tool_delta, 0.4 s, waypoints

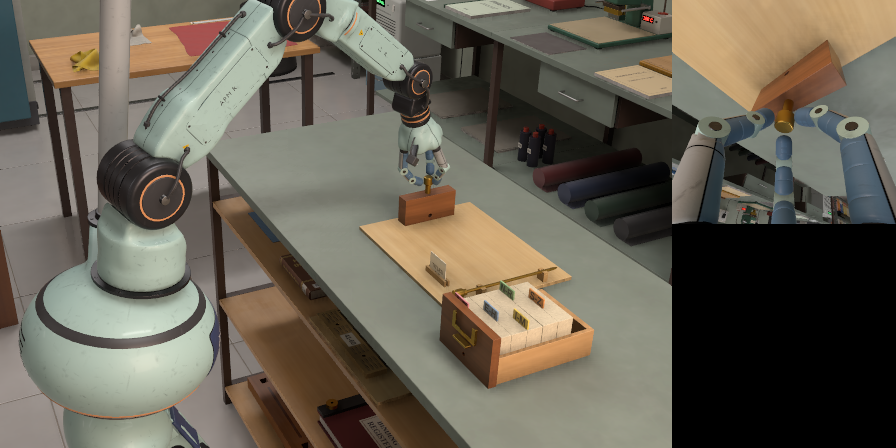R 199 790 1723, 23 95 23, -71 0 70, 25, tips 0 -20 146, 18 10 146, -19 11 146. Base. Camera 898, 0 47 89, 100 0 0

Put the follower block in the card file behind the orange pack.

R502500506500500500491t500501500i499499500m506497500 B500500500
